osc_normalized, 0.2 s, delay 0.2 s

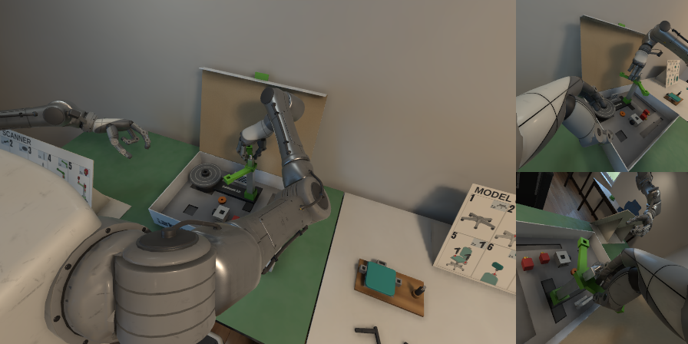R 673 -77 1023, 8 11 -99, -54 84 5, 13, tips 16 35 134, 26 64 135, 7 64 136, -11 47 60. L 497 260 1077, -20 -70 -68, -96 28 0, 50, tips 13 -18 134, 25 -84 135, 7 -84 135, -11 -43 72. Base. Camera 19 -368 1678, 65 26 -72, 39 -92 2

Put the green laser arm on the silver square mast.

[0.001, 0.001, -0.022, -0.011, 0.021, -0.001, 0.99, 0.000, -0.006, 0.005, 0.000, 0.000, 0.000, 0.000, 0.000, 0.000, 0.000, 0.000, 0.000, 0.000, 0.000, 0.000, 0.000, 0.000, 0.000, 0.05, 0.000, 0.000, 0.000, 0.000, 0.000, 0.000, 0.000, 0.000, 0.000, 0.000, 0.000, 0.000, 0.000, 0.000, 0.000]
